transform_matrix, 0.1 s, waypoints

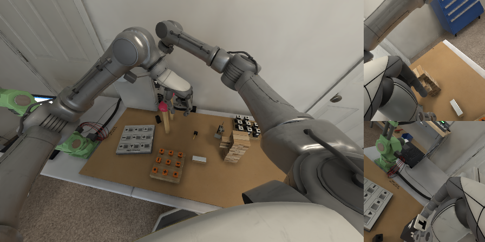R 783 -83 357, 0 -1 -100, 36 93 -1, 11, tips 15 31 134, 17 69 135, 7 49 68, -11 47 60. L 441 -115 390, 0 0 -100, 51 86 0, 18, tips 15 -27 134, 16 -75 135, 7 -47 80, -11 -43 71. Base. Head -18 48. Camera 133 -25 699, 63 -21 -75, -31 -95 0
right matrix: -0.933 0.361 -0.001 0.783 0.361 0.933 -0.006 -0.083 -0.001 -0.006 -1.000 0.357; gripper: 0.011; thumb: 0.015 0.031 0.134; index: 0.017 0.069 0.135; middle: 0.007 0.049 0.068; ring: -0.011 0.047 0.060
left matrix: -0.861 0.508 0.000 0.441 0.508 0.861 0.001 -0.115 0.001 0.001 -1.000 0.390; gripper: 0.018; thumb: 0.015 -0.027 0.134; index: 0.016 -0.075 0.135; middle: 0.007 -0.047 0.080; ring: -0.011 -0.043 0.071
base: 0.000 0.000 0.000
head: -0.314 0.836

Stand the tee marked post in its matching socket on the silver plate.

right matrix: -0.944 0.329 -0.004 0.753 0.329 0.944 -0.001 -0.007 0.003 -0.002 -1.000 0.311; gripper: 0.000; thumb: 0.016 0.049 0.128; index: 0.019 0.052 0.130
left matrix: -0.861 0.508 0.000 0.441 0.508 0.861 0.001 -0.115 0.000 0.001 -1.000 0.390; gripper: 0.017; thumb: 0.015 -0.027 0.135
head: -0.309 0.833
